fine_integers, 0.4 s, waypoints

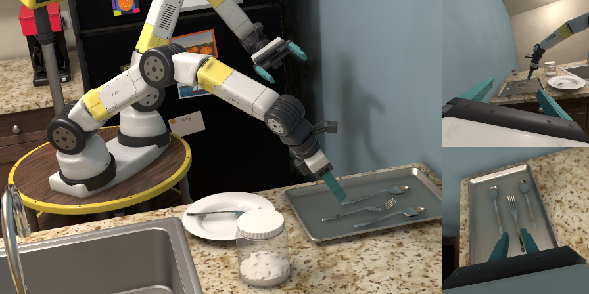R 843 -24 75, 33 34 -88, 70 -71 -1, 33. L 505 345 241, 81 -59 -7, -56 -71 -43, 110. Camera 1565 -1488 976, -53 73 -42, 83 55 -9
84255,-2379,7493,-26572,-10832,-6689,3283,50501,34499,24112,18983,-11354,20512,11000

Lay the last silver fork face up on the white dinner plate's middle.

86976,-273,3418,-26460,-10971,-6952,3283,50457,34502,24130,18960,-11377,20521,11000
